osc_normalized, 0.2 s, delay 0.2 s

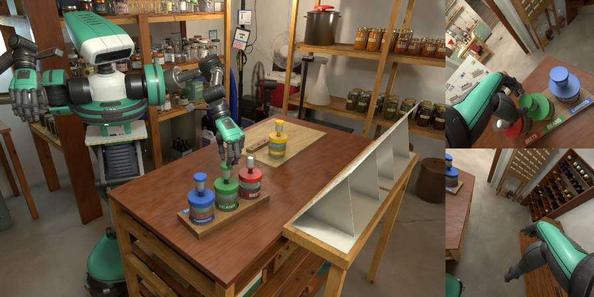R 376 -211 356, 0 0 -100, 100 0 0, 96, tips 15 -12 123, 21 106 124, 4 106 125, -13 107 122, -28 104 102. L 629 359 214, -1 -1 -100, -97 -24 1, 30, tips 15 -25 124, 24 -69 125, 6 -70 125, -10 -40 66, -21 -39 60. Base. Camera 1440 76 686, -85 28 -45, 31 95 0

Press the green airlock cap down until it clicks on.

[0.000, 0.000, 0.000, 0.000, 0.000, 0.000, -1.00, 0.000, 0.000, 0.000, 0.000, 0.000, 0.000, 0.000, 0.000, 0.000, 0.000, 0.000, 0.000, 0.000, 0.000, 0.000, 0.000, 0.000, 0.000, 0.000, 0.000, 0.000, -0.07, 0.000, 0.000, 0.000, 0.000, 0.000, 0.000, 0.000, 0.000, 0.000, 0.000, 0.000, 0.000, 0.000, 0.000, 0.000, 0.000, 0.000, 0.000]
